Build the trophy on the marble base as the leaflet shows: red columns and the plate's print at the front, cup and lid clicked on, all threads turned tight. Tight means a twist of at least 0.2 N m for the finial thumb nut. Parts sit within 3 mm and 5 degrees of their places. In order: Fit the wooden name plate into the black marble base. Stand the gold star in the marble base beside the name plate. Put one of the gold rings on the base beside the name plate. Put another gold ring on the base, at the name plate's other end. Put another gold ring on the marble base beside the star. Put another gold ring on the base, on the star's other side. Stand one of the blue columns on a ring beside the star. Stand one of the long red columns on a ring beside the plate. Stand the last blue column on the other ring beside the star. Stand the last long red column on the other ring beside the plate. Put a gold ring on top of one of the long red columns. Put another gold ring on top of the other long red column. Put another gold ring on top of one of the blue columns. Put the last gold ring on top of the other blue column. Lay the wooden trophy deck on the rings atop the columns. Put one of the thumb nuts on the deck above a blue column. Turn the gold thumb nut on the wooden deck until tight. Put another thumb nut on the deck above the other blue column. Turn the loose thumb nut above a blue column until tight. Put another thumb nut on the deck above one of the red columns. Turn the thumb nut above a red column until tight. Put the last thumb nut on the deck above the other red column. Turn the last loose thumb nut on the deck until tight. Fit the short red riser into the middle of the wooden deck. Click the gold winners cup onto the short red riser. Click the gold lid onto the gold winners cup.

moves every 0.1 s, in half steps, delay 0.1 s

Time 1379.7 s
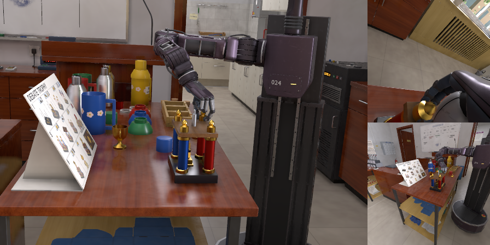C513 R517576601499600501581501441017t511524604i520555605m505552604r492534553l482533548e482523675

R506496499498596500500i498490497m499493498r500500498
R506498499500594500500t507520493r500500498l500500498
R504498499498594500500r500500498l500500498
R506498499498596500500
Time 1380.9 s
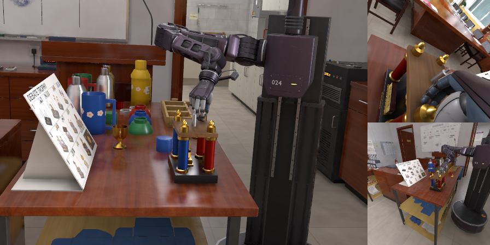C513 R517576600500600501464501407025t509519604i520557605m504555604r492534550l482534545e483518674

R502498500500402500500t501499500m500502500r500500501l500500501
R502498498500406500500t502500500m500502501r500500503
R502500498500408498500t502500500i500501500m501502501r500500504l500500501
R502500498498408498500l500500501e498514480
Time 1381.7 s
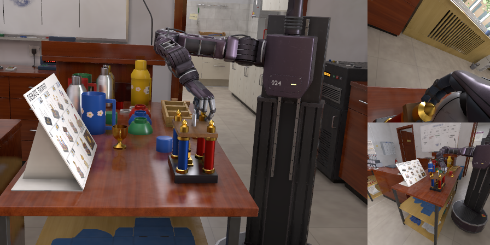C513 R517576601499600500587501450023t512521604i520557605m506556605r492534555l482533549e483523673

R504500499t500502500i500500501m500499500
R502500502500494500500t500511497i499497499m500497498r499500498l500501499
Rt501517496i499495499m499495498l501500498
Rt501512497i499496498m499496498r500500497l501500498
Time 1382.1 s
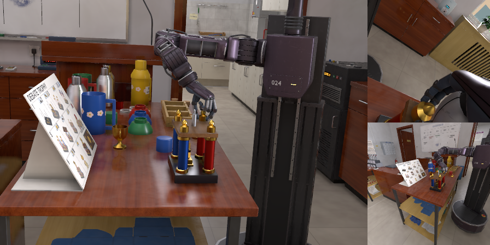C513 R517576601500600500598500480022t513520605i520556605m506554605r492534556l482533550e483523667

R504498501500520502500t501514496i500495498m500495498l501500498
R504500501500560502500t501515496i499494498m500495498r500500498l501500498
R504498501500590502500t501517495i499493498m500495498r500500498l500500498e495492566
R504498501500602500500t503519494i499492498m500495498r500500498l500500498
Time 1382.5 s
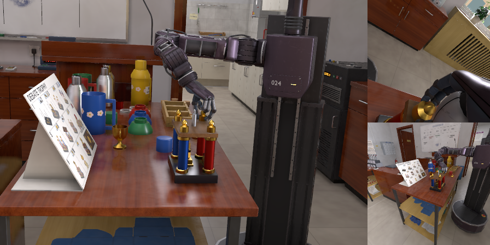C513 R517576600499600500593501462018t512523604i520555604m505551604r492534552l483533547e483523671

R504498501500600500500t505518494r500500498l500500498
R504498499498598498500t506520494i499492498m500493498r500500498
R506498499498594500500t507519494r500500498l500501498
R506498499498596500500t507520494r500501498
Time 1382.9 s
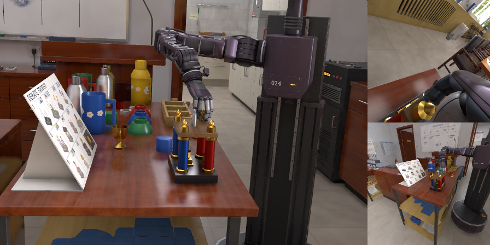C513 R517576601499600501545501411016t510524604i520554604m505552604r492533550l482533545e482522682

R506498499498596500500
R506498499498600500500
R505498497498602500500t507517495i499493498m499494497l500501500e504482428
R507498495498584500500t503507498i499497499m500497499e509470425
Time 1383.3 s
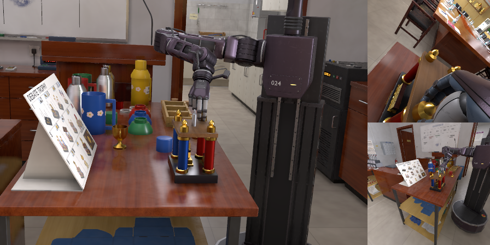C513 R516576601500600501477501403016t510524604i520554605m505552605r492534548l482534543e482522677

R505498495498558500500t500499500i500501500m500501500l500499500e511468443
R505498495498496500500t501498500i500503500m501503500l500499500
R505500497500432500500t502496500i500505500m500505500
R502500502500400500500i500503500e492516583
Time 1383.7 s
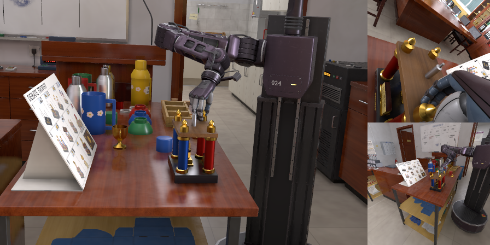C513 R517576601500600501444501417021t508521604i520555605m505553605r492534548l482534543e484518668

R500498502500398500500i500501500m500502500
R502498500500402498500m500503500r500500502l500500501
R504498497498406498500t502500500i500501500r500500503l500500503
R502498498498408498500i500502501m500502501
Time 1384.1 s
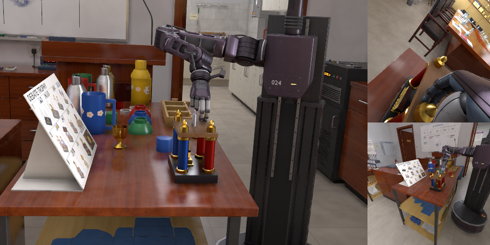C513 R517576601499600502513502401027t510518604i520558604m505557605r492534548l482534544e483520681

R502498500500406498500r500499505l501499504e498518480
R504498499500404498500t501501500
R504500499500400498500t501504501i500495500m500495500r500500504l500500503
R504498499498392500500l500500502
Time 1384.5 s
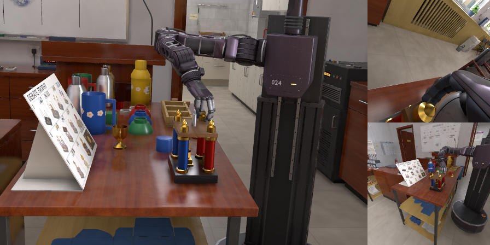C513 R517576601500600501566501425029t512518604i520560605m505560605r492533553l482533548e482523678

R504498499498416498500t500504500i500494500m500495500
R504500499500460498500i500499500m500499500
R502500502500516502500t500511497i499496498m500497498r500500499l500500499
R502500502501566504500t501518494i499492497m500494496r500500497l500500498e495492548
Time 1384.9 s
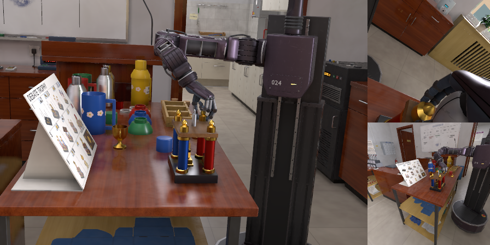C513 R517576601501600500598499479022t513520605i520555606m505554605r492534556l482533550e483524667

R502500502500594502500t502521493i499490497m500492496l501500498
R504498501500602500500m500494498r500500497l501500498
R504498501498600500500t505519494i498490497m499494498l501500498
R504498499498596500500t506519494m499493498r500500498l500500498
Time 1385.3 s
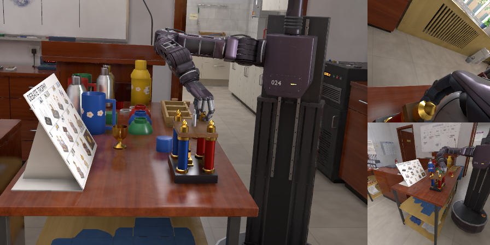C513 R517577601499600501570501429016t510524604i520554605m505552603r492534553l483533548e482523678

R506498499498592500500t507519494r500500498l500500498
R506498499498594500500
R506498499498598500500t508520493m500494498r499500498l500501498e500490471
R504498497498602500500
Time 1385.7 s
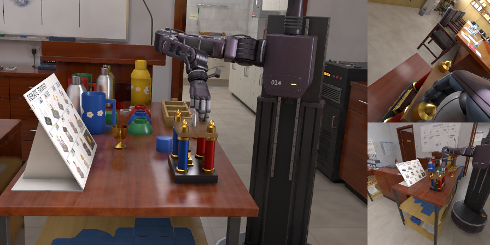C513 R517576601499600501509501400016t509523604i519553605m504551604r492534550l482533545e482523682

R505498497498600500500t506515496i499493498m500496498r500500499l500500499e506480425
R505498497498580500500t502505499i500498499m500499499l500499501e510472429
R505498495498546502500t500499500i500501500m500501500r501500501
R503498495500482502500t501497500i500503500m500503500r500500501e499492515
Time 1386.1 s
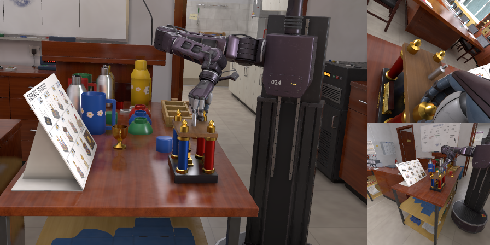C513 R517576601501600500450501414017t509523604i519554605m504552604r492534549l482533544e483519669

R504498497502422500500t501496500i500505500m500504500
R502498502500398500500i500503500m500503500
R502500502500398500500
R502500500500402500500t501500500i500501500m500503500r500500502l500500501
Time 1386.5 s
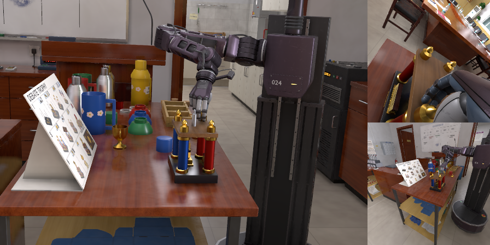C513 R517576601500600501481501402026t509518604i520558605m504556604r492534550l482533545e483520677

R502498498498406498500t502500500m501503500
R502498500498408498500t503500500i500502501m501503501l500500501
R502498500500408500500r500500502l500500501e498512480
R502498500500404500500t502504500i500498500m500498501r500500504l500500504
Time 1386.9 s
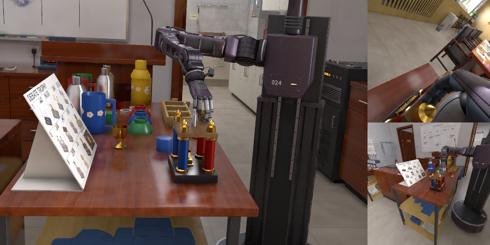C513 R517576601500600501547501412028t511518604i520559605m505559604r492534552l482533546e482521681

R504500499500398498500t501505500i500494500m500496500
R504498499500394498500m500495500
R506498499500424498500t500504500i500496500m500496500
Rt500505499i500498499m500498499
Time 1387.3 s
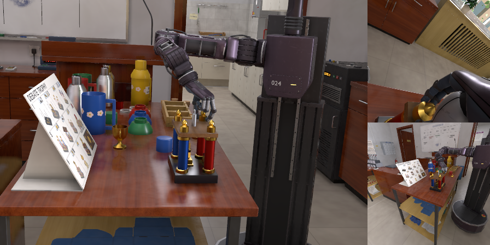C513 R517576601500600500590501457023t513521604i520556605m505557605r492533555l482533550e483523670

R502500502500526502500t500514496i499495498m500496498r500500498l501501498
R500500502500574502500t501522493i499491497m500493497e494494554
R502500502500598502500t501520493r500500497
R504498501498602500500t503519494i499489497m499493498l500500498
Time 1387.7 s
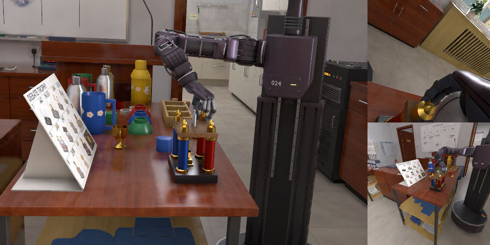C513 R517576601500600501593501464018t512523604i520555605m505553604r492534554l482533549e483523672

R506498499498600500500t505519494m499493497r500500498
R506498499498594500500t506519494r500500498l500500498
R504500499500594500500t507520493r500500498l500500498
R504498499498594500500
